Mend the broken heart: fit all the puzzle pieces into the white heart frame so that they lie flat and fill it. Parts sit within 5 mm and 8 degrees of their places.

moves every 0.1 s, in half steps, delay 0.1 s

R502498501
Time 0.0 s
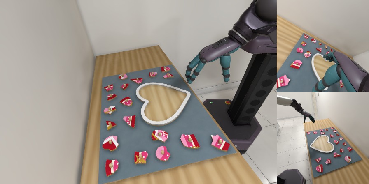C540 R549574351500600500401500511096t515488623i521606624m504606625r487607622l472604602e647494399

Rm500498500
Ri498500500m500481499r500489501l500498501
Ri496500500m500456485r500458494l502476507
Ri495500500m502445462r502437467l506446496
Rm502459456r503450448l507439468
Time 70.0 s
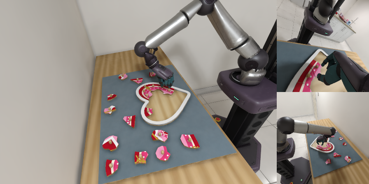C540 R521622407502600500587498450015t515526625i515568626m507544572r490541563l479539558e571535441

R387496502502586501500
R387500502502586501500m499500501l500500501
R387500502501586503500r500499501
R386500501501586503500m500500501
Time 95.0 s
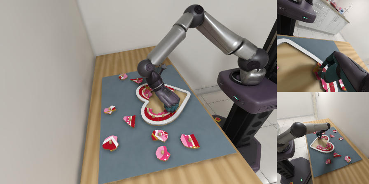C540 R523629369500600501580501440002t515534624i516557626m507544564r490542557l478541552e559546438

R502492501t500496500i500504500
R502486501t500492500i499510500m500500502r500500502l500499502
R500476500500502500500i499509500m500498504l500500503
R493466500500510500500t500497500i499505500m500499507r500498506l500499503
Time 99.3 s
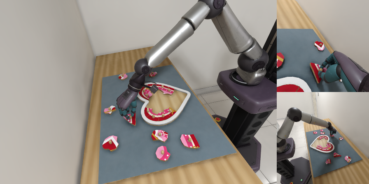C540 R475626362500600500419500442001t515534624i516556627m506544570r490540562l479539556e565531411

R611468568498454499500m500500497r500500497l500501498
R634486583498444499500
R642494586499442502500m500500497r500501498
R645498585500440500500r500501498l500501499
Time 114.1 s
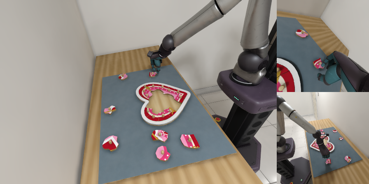C540 R512622450500600500449500586014t515526624i515567626m506544574r490540565l478539560e590515397

R486524529499488502500
R494520513
R499512502501498503500
hold
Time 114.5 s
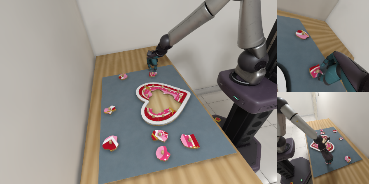C540 R508626458500600500440500580014t515526624i515567626m506544574r490540566l478539560e585516404

hold
hold
hold
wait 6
R501514498t500505500i501494500
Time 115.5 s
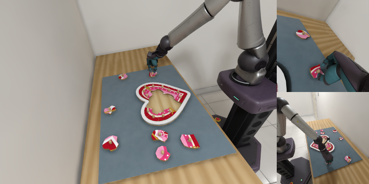C540 R508626458500600500440500580014t515526624i515567626m506544574r490540566l478539560e585517403

R502528497
R502530497t500505500i500494500
R503518499t500504500i500494500
Rt499504500i500494500
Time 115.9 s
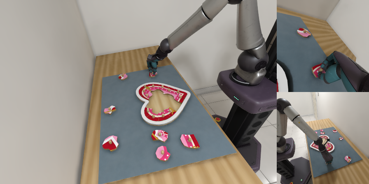C540 R508630457500600500440500580006t515531624i516561626m506544574r490540566l478539560e582518402

Rt500504500i501494500
R503500499t499500500
R503498499t500504499i501493498m500500499l501500499
R503490499t500507497i501491496m500500497r500500497l501500497
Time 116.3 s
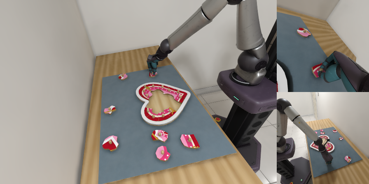C540 R508631457499600500440499580003t515533625i516558627m506544574r490540566l478539560e582519402

R502476497t501508498
R499452483500504500500t501510497i501492497m500500497r500500497l501500497
R497438460500508500500i501492498m500500497r500500497l500500498
R491448416500516500500t501508498i501493498m500500497l500500498
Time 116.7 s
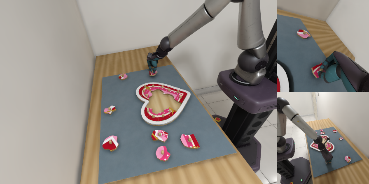C540 R508626455500600500441500581002t515534624i516556626m506544571r491540562l479539556e584517402

R490468378500522500500t501505499i501494499m500500497r499501498l500501498e528496437
R487488352501526498500e513506428
R487496345503528499500t501506499e507512429
R487500342502528501500t501507499i501493498e498518428
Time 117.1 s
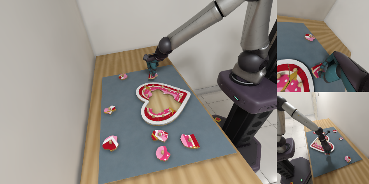C540 R506620434500600500452500588002t515533624i516557626m506544568r490541560l479540554e590516392

R487500342500528500500t501508498i501492497
R487498345500528500500t501509498m500500499r500501499
R488500348500528500500t501509497i501491497m500500498l500501499
R489502358500526500500r500501498
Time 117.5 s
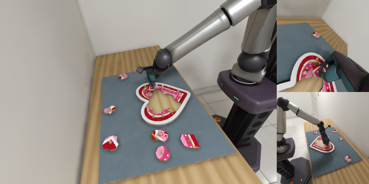C540 R504620407500600502468498595002t515534625i516557626m507544567r490541559l479540554e590519380

R489506375500522500500m500500498l500501498
R492514408498516499500
R496522438498512499500
R499526471
